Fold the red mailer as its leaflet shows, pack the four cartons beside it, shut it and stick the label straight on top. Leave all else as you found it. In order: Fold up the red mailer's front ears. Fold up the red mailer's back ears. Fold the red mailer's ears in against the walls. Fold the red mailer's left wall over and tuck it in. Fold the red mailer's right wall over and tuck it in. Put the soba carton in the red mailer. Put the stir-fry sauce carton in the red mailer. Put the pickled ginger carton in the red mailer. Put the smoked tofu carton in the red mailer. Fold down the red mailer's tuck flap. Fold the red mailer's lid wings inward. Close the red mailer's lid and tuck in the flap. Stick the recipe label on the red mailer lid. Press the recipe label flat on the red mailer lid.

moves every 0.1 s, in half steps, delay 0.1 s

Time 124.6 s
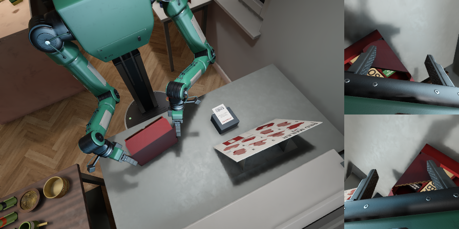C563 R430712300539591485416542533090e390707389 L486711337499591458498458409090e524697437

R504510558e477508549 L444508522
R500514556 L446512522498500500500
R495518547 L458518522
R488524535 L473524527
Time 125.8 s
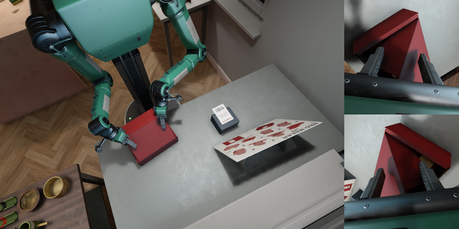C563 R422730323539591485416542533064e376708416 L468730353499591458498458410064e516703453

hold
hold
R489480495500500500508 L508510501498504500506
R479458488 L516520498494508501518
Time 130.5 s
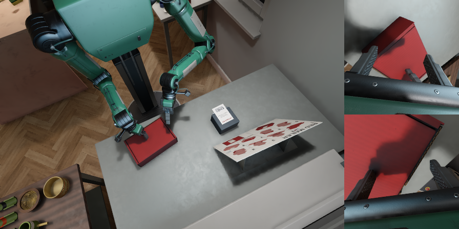C563 R427746343507600497407507536100e374707421 L476724357493586450487450414085e528697461

hold
R494478499 L511504507503510488465
R491450495 L526508515503520476500
R489436475497500494500 L539510524504528465500
R485442451494500484500 L547512529506534459500e550466497
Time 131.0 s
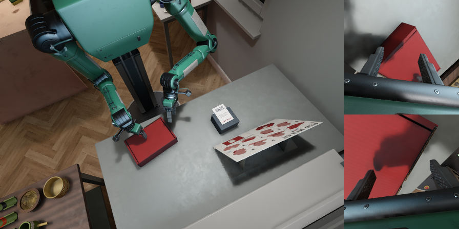C563 R426737340508600497407508537100e376708418 L481726360501588453468456416050e533694460

R478458424492500477500 L549514531507536455500e550464495
R474474406489500471460 L549514531507538453500e546466499
R475482414489500471460 L549512529507538453500e540468502
R479486436490502479460 L549510529507536455500e537468504
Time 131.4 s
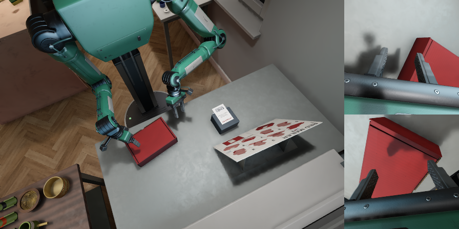C563 R421731322527596490411529535070e375709409 L492729367518587455434477429050e544686461

R488492465493502489460 L549510531507536455500e535468508
R497496490498500496460 L551510529505536455500e533468511
R500498500500500500469 L551512529505536453500e531468513
L549510527507536453500e530468513
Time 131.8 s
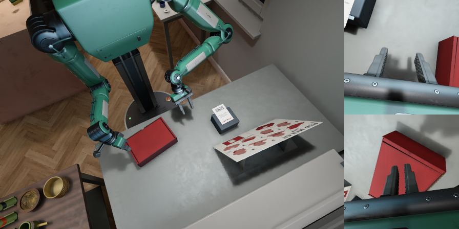C563 R420730317532594487413534535000e374709406 L504731373535580452414507450050e551679463

L547510527507536455500e528468515
L547510527507536455500
L547508527505536455500
L547508527505538453500
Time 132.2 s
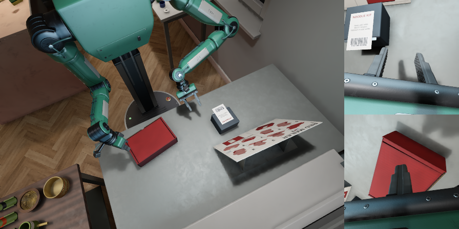C563 R420730317531594487413534535000e374709406 L515734379546569444412540477050e557672468

L545508527507536453500
L545508526507536455500
L545508524505536455500e522464520
L545508526505536455500e522462518
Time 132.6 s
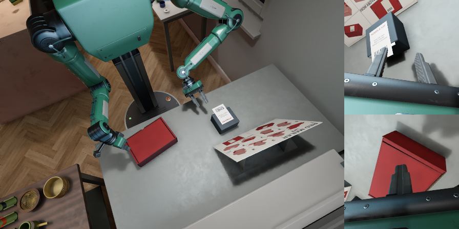C563 R420730317531594487413534535000e374709406 L525736384550555433428570503050e562664473

L543506526507536455500
L543508526507536453500
L541508526505536455500
L539508526506536457500
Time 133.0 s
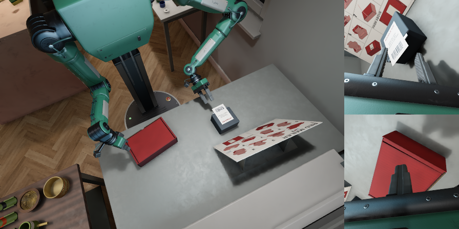C563 R420730317531594487413534535000e374709406 L535738390547541422460589523050e565657478

L533506523506530461500
L524504518505524469500
L511502509
L502500504500504496500
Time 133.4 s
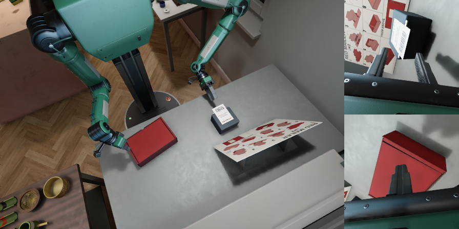C563 R420730317531594487413534535000e374709406 L541739394540535415485594531050e567653481

hold
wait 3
R496500500
hold
hold
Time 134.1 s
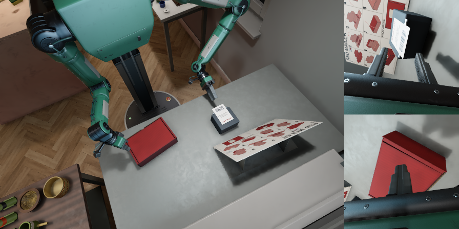C563 R420730317531594487413534535000e374709406 L541739394540534415485594531050e567653481

hold
R498498500e492500497
R506492497498500498500e480502486
R515484492e467502469
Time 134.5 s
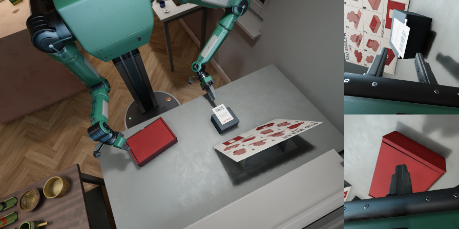C563 R421729317532594487413534535000e372709405 L541739394540534415485594531050e567653481

R523476490498500498500e453502451
R527476493498498498500e439498438
R526480501e435496434
R521484508502500500500e439492438
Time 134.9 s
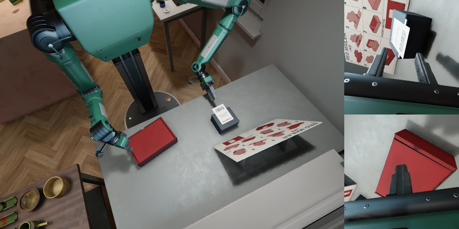C563 R427725316532594486413535534000e360709393 L541739394540534415485594531050e567653481

R511492511e451490451
R505496510502500500500e469490469
R501498506502500500500e486494485
hold
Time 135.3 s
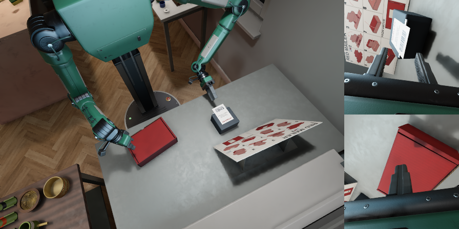C563 R429724317532594487413534535000e352707386 L541739394540534415485594531050e567653481

hold
L506508479500500500486
L512518459
L513520454502498498500e498520466
